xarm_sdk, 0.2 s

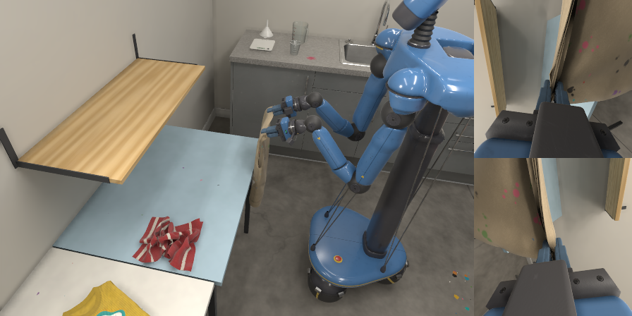R 559 -107 989, 91 6 -41, 40 3 91, 13. L 558 80 988, 91 -7 -41, -41 3 -91, 12. Base. Camera 428 1348 1851, 15 -77 -62, -98 -22 2
right.set_servo_cartesian([559.4, -107.5, 989.3, 113.9, -0.1, 93.9])
right.set_gripper_position(113)
left.set_servo_cartesian([558.0, 79.9, 988.2, -114.2, 0.1, -94.2])
left.set_gripper_position(112)
base.move(0.0, 0.0, 0.0)

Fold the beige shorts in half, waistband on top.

right.set_servo_cartesian([560.2, -107.0, 989.0, 113.9, -0.2, 93.9])
right.set_gripper_position(0)
left.set_servo_cartesian([558.8, 80.7, 987.8, -114.1, 0.1, -94.2])
left.set_gripper_position(56)
base.move(31.4, -1.1, -0.1)
